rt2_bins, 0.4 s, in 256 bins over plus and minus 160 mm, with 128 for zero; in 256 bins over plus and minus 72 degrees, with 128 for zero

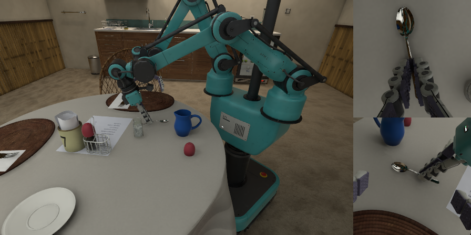R 431 -280 862, 26 81 -53, 95 -31 0, 116. L 502 -193 772, -35 17 -92, 45 90 0, 6. Camera 870 442 1199, -56 -66 -49, -77 64 1

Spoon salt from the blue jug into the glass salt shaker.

0 128 128 128 128 128 128 0 128 128 134 128 128 128 255
